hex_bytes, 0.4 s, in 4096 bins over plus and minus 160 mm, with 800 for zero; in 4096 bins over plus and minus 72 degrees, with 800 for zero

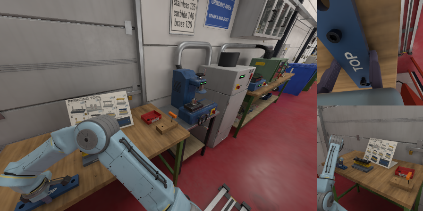R -472 570 208, -1 100 0, 55 1 -83, 54. Base. Camera 585, 0 48 88, 100 0 0

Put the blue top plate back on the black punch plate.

8807AE54280080080063C800800800
